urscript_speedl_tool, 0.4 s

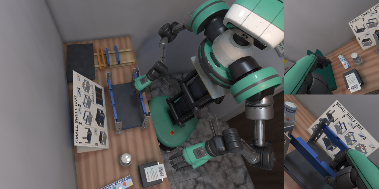R 95 1033 470, -3 100 -2, -90 -4 -44, 8, tips 16 34 124, 21 58 126, 4 55 125, -12 51 122, -28 52 109. L 259 793 90, 0 100 0, 93 0 37, 96, tips 15 12 123, 21 -106 124, 4 -106 125, -13 -107 122, -28 -104 102. Base. Camera 1228, 10 91 40, 99 -10 0

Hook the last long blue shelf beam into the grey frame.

speedl(in_tool([0.007, -0.028, 0.000, 0.00, 0.00, 0.00]), a=5) # right
rq_move(255) # right
set_thumb([-0.004, 0.000, 0.000]) # right
set_index([0.000, 0.000, 0.000]) # right
set_middle([0.000, 0.000, 0.000]) # right
set_ring([0.002, -0.002, -0.003]) # right
set_little([0.000, 0.000, 0.000]) # right
speedl(in_tool([0.000, 0.000, 0.000, 0.00, 0.00, 0.00]), a=5) # left
rq_move(0) # left
set_thumb([0.000, 0.000, 0.000]) # left
set_index([0.000, 0.000, 0.000]) # left
set_middle([0.000, 0.000, 0.000]) # left
set_ring([0.000, 0.000, 0.000]) # left
set_little([0.000, 0.000, 0.000]) # left
set_base([0.000, 0.000, 0.000])
